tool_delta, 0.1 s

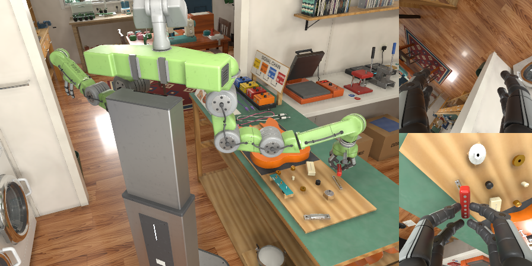R 570 837 1053, 10 95 28, -94 0 33, 13, tips 19 -14 146, 18 14 146, -18 10 147, -18 -10 147. L -732 660 1649, -1 84 54, -54 45 -71, 126, tips 18 74 147, 18 -74 147, -18 -74 147, -18 74 147. Base. Camera 966, -3 52 85, 100 5 0

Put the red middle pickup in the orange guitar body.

R466542511503501513487t500512495i500482492m500481490r500519490 L500500500500500500500 B500500500
